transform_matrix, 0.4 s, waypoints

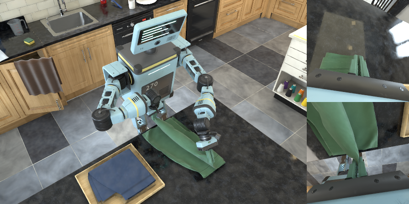R 259 -160 1067, -12 7 -99, -1 -100 -7, 4. L 683 -80 1026, 67 -19 -72, -9 -98 18, 4. Base. Camera 1156 -758 2229, -60 40 -69, 59 81 -4
right matrix: 0.993 -0.008 -0.117 0.259 0.001 -0.997 0.073 -0.160 -0.117 -0.072 -0.991 1.067; gripper: 0.004
left matrix: 0.741 -0.086 0.665 0.683 0.059 -0.980 -0.193 -0.080 0.668 0.182 -0.721 1.026; gripper: 0.004
base: 0.000 0.000 0.000

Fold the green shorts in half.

right matrix: 0.993 -0.016 -0.114 0.258 -0.006 -0.996 0.084 -0.180 -0.115 -0.083 -0.990 1.020; gripper: 0.006
left matrix: 0.735 -0.097 0.671 0.683 0.056 -0.978 -0.202 -0.093 0.676 0.186 -0.713 0.999; gripper: 0.000
